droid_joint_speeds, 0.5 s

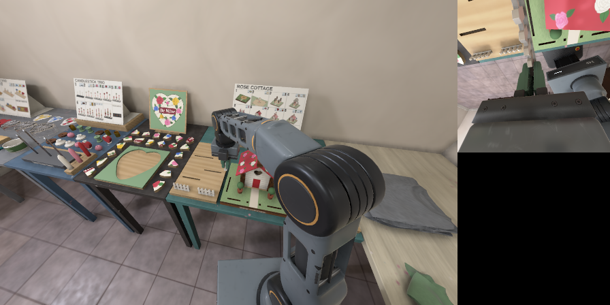R joints -22 10 98 0 72 37, 449 157 201, 0 0 -100, -26 -97 1, 6. Torso joints 414. Base. Camera 24 163 630, 75 -3 -66, -4 -100 0

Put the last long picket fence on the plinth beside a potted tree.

[0.00, 0.28, 0.35, 0.00, -0.63, 0.00, 1.00, 0.000, 0.000, 0.000, 0.000]
